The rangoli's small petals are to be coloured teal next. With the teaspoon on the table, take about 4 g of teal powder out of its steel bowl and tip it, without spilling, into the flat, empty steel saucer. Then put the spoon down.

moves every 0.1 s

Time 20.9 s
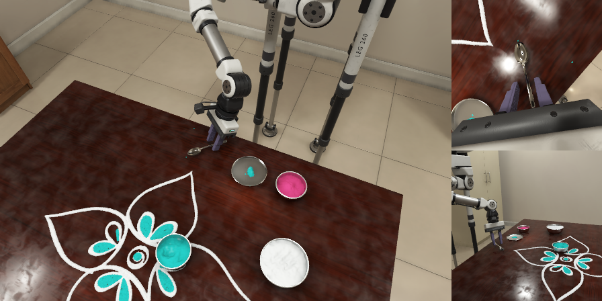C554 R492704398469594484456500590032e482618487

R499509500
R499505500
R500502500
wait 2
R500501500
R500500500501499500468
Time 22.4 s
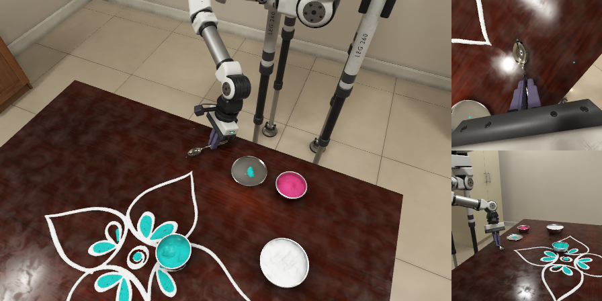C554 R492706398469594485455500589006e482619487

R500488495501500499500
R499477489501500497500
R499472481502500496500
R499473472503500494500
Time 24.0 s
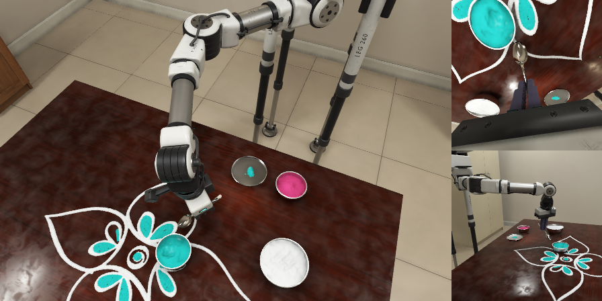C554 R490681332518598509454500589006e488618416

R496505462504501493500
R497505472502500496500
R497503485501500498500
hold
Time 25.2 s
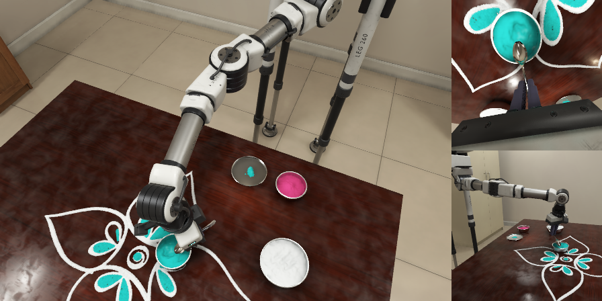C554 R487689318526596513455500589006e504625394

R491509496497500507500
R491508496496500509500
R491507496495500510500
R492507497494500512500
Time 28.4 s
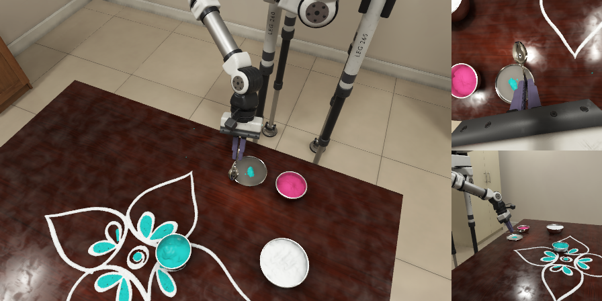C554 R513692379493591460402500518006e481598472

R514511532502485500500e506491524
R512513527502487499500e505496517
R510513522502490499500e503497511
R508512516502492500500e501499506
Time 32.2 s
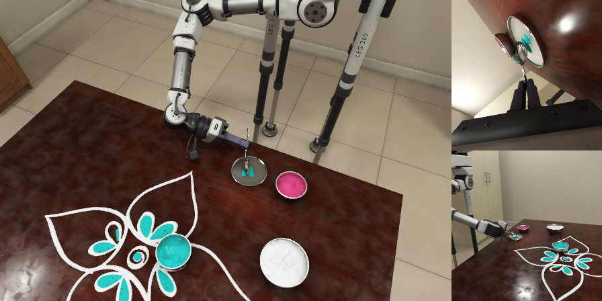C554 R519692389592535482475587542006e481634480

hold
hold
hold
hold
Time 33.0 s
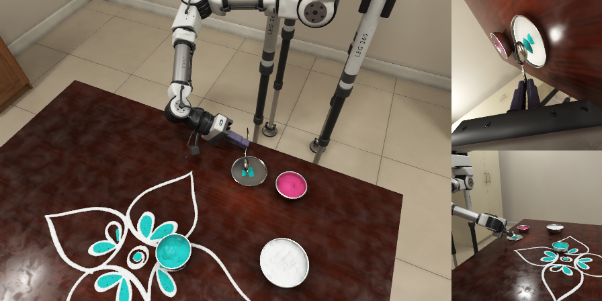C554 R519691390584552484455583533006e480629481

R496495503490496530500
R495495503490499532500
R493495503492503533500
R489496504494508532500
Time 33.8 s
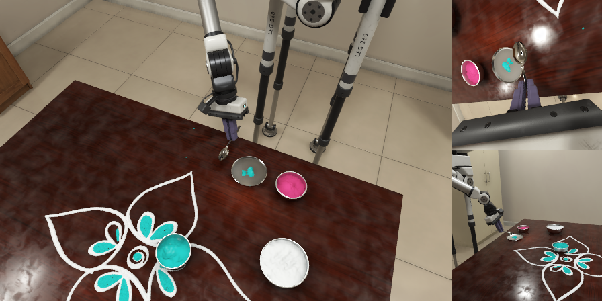C554 R507689393511593466415527546006e488588489

R460499503504526520500e497515506
R457499502505529517500e491531504
R454499501506531514500e489525493
R453500500506531511500
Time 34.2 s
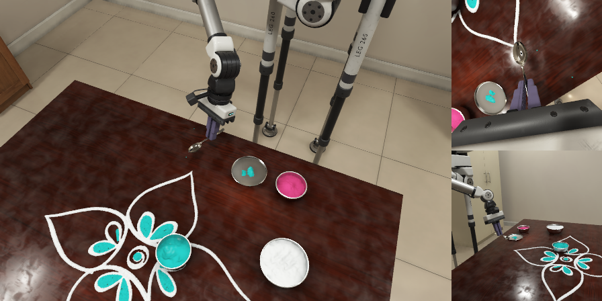C554 R489689394478594475437506577006e486595490

R452501499505531507500
R451503498503533503500
R450506497501534501500
R450511496501533500500
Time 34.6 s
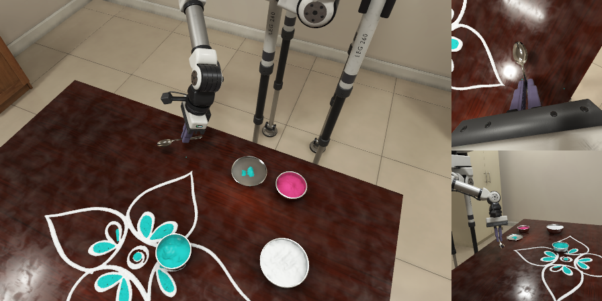C554 R469691392467594492478501598006e482599481

R449515495500532500500
R450519495499531500500
R457520496499526501500
R466520497500521501500
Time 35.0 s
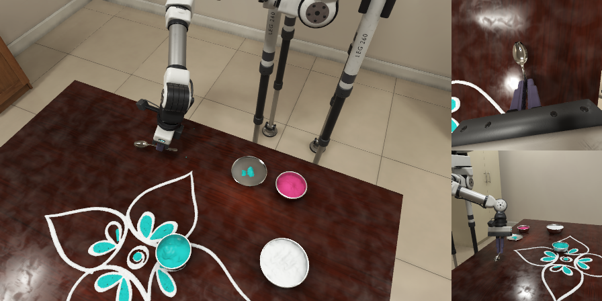C554 R450698390467594505518502598006e479608471

R477518498500513501500
R486516500501508500500
R494514500
R497512500501502500500
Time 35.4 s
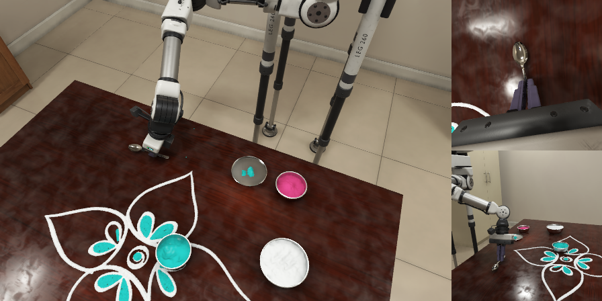C554 R445705389468594509529501596006e478613466

hold
R500503500
R500501500
hold
R500501500501500500526
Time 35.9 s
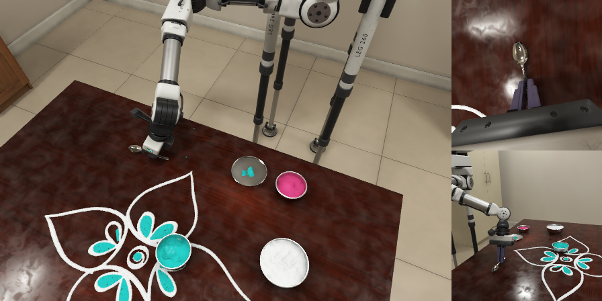C554 R445705389468594510530500596006e477614465

hold
hold
hold
hold
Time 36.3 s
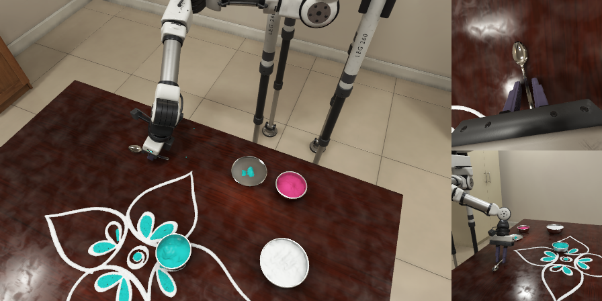C554 R445706389468594511530499596023e477614465

hold
R500498500500500500503
R502487499
R505473499499500500512
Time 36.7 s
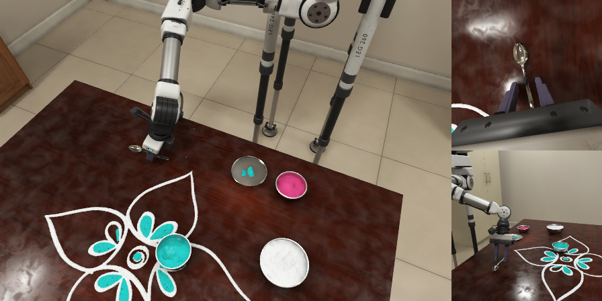C554 R446702389468594510530500596042e477613465

R510462499
R514457501500500500508
R518459502
R519463503500500500505
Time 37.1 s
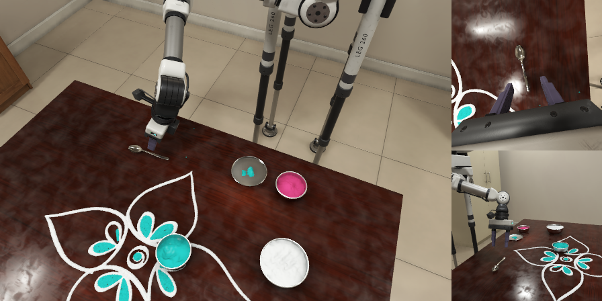C554 R452686390467594510529500596060e479603469

R517471502
R513479502
R507489501
hold
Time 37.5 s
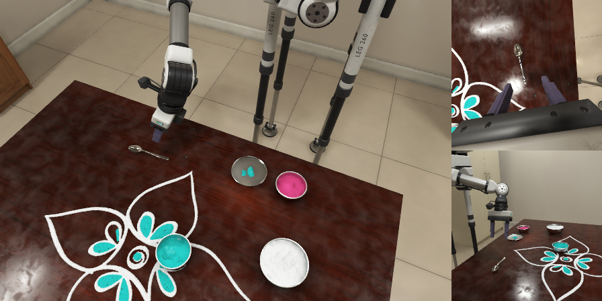C554 R456678391467594510529500596061e481597471

hold
hold
hold
hold
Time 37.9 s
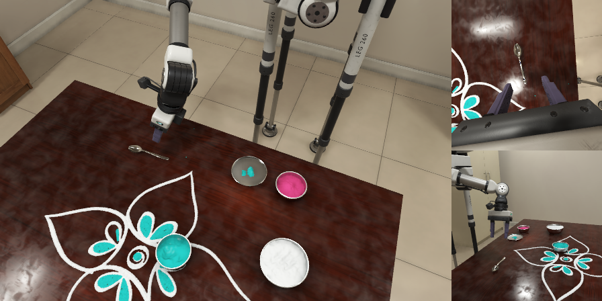C554 R456678391467594510529500596061e481597471

hold
hold
hold
hold
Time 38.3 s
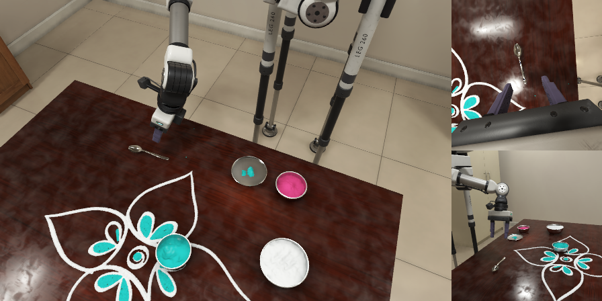C554 R456678391467594510529500596061e481597471

done
